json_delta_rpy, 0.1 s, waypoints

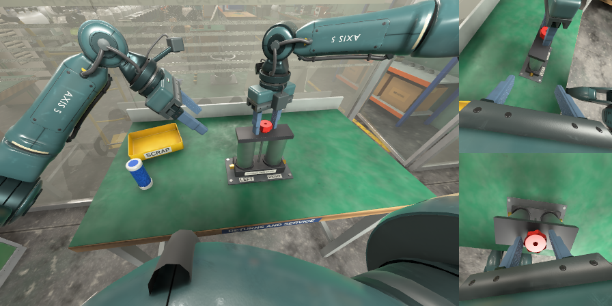R 463 -215 190, 0 0 -100, 24 -97 0, 52. L 467 -30 245, 2 -63 -78, -100 -3 -1, 82. Base. Head -14 45. Camera 108 -20 472, 69 -17 -70, -24 -97 0

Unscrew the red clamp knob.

{"right": {"position": {"x": 0.5, "y": -0.3, "z": 2.0}, "rotation": {"roll": 0.0, "pitch": 0.0, "yaw": -26.6}}, "left": {"position": {"x": -0.4, "y": 0.1, "z": 0.5}, "rotation": {"roll": -0.4, "pitch": 0.5, "yaw": 0.3}}, "base": {"forward": 0.6, "left": -0.1, "turn_left": 0.0}, "head": {"pan": 0.2, "tilt": -0.2}}
